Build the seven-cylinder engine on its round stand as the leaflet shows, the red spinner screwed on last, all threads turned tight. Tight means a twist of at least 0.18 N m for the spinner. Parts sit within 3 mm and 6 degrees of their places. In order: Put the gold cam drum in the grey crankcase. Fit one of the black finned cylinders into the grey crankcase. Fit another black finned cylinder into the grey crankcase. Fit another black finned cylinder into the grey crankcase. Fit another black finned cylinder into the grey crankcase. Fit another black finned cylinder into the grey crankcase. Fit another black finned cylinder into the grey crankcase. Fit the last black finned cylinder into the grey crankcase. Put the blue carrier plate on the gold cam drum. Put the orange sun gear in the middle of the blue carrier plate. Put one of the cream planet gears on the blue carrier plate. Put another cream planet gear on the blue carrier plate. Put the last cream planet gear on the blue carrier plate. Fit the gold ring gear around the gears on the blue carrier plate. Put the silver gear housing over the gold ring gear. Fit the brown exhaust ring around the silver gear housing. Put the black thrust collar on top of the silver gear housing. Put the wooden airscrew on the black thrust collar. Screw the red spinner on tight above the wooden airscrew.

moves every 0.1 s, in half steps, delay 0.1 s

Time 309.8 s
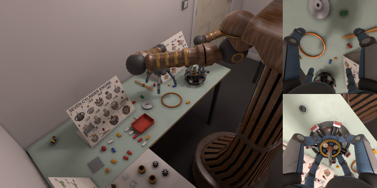C545 R587771578499600500425499434083t500449678i552500679m500551678r448500679e686689611 L515763544500600500402500521195t500610679i611500678m500390679r389500678e482652454

R503472500 L498498493500498500500t500488500i488500501m500512500r513500501
R503452500 L493498489500494500500t500489499i488500500m500511499r512500500
R503432500e495468513 L490498484500492500500t500493499i489500499m500510499r510500499
R506416499500502500500e496458518 L489500481500490500500t500495499i490500499m500510499r510500499
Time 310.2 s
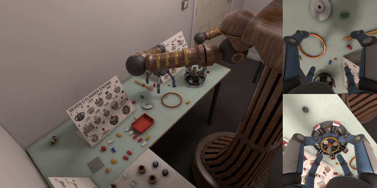C545 R587764578499600500425499434083t500449678i552500679m500551678r448500679e686687612 L514763543500600500402500518176t500597679i598500679m500402679r402500680e482652452

R509408502500504500500e499458517 L488500480500488500500t500495500i489500500m500511500r511500500
R532420515500512500500e528466517 L483498479500484500500t500495500i488500500m500512500r512500500
R568446533498522499500 L483498479500482500500t500493500i487500500m500512500r512500500
R599474549498530499500 L484498478500480500500t500492500i488500500m500512500r512500500
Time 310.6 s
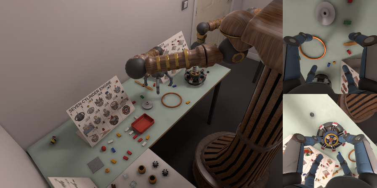C545 R592746580499600500420499440083t500449678i552500679m500551678r448500679e689678616 L510763538500600500400500508157t500591679i585500679m500415679r415500679e482652447

R612496558500538500500 L483498476499480502500t500491500i488500500m500512500r512500500
R615510557501544498500e623510482 L480498474499478502500t500491500i488500500m500512500r512500500
R614516556500546497500e619510474 L478500473500474500500t500491500i488500500m500512500r512500500
R612518558500548497500e618512466 L477502471500472500500t500491500i488500500m500512500r512500500
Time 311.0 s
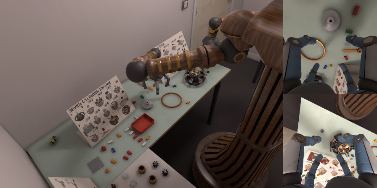C545 R616745593499600501406499466083t500449678i552500679m500551678r448500679e715679614 L505763533500600500400500491131t500580679i570500679m500429679r430500679e482653440

R612520558500548497500e615512458 L476502469500470500500t500491500i488500500m500512500r512500500
R609522555498546499500e604510452 L475500467500468500500t500490500i488500500m500512500r512500500
R602522552498540499500 L473500469500468500500t500488500i488500500m500512500r512500500
R589526545501534498500 L475500470499470502500t500488500i488500500m500512500r512500500
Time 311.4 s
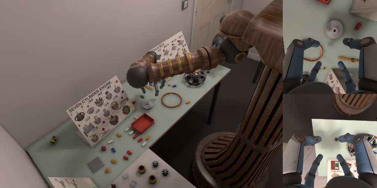C545 R640750605499600500400499501083t500449678i552500679m500551678r448500679e742682604 L499763526500600500405500468106t500568679i556500679m500443679r443500679e484654432

R576532536501526498500 L477502471499470502500t500488500i488500500m500512500r512500500
R559536528501520498500 L477504474500472500500t500488500i488500500m500512500r512500500e504502478
R541536522501514498500 L477504474500476500500t500489500i488500500m500512500r513500500
R524532511501510498500 L480504474500480500500t500489500i488500500m500512500r513500500
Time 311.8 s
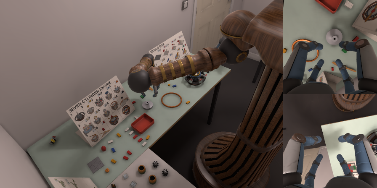C545 R655758613499600500402499520083t500449678i552500679m500551678r448500679e757685593 L494764521500600500415500448077t500553679i542500679m500457679r457500679e485655425

R512524504 L481506475500482500500t500489500i489500500m500512500r511500500
R504514501500502500500 L482508478500482500500t500489501i495500500m500506500r506500500
R503506500500502500500 L485510480500484500500t500489501i496500500m500505500r504500500
L488512483499488502500t500491500m500501499r502500499
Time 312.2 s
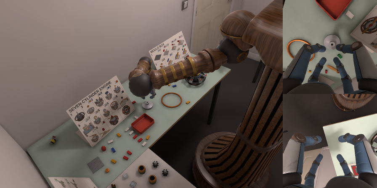C545 R657762614500600500403500524083t500449678i552500679m500551678r448500679e759687591 L489766516501600500423500436052t500539679i532500679m500468679r469500679e486656419

R501500498 L491514485499490502500t500495497i489500496m500511496r510500496
R501500498 L495514491500492500500t500497500i499500500m500501500r501500500
L498514496500494500500t500496499i495500498m500504499r505500499
L501512498t500490497i490500495m500509495r510500495
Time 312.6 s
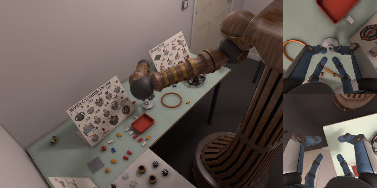C545 R657763614500600500403500524083t500449678i552500679m500551678r448500679e759688591 L487770513500600500428500431039t500532678i526500678m500474678r474500678e487659417

L501510498t500499500i503500501m500497501r497500501
L501508498t500501501
L503506500
L503504500
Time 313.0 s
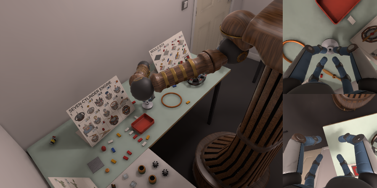C545 R657763614500600500403500524083t500449678i552500679m500551678r448500679e759688591 L487772513500600499429500430037t500529678i527500678m500472678r473500678e488660417

hold
hold
hold
L500508500
L500520503502500501500
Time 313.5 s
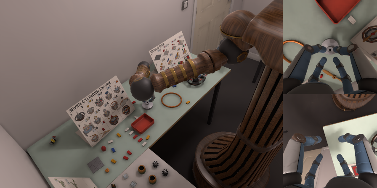C545 R657763614500600500403500524083t500449678i552500679m500551678r448500679e759688591 L487773513500600499429500430040t500530679i529500679m500471679r471500679e488661418

L500530503
L502532501e501518511
L501530498e501516511
L501526498e501516508
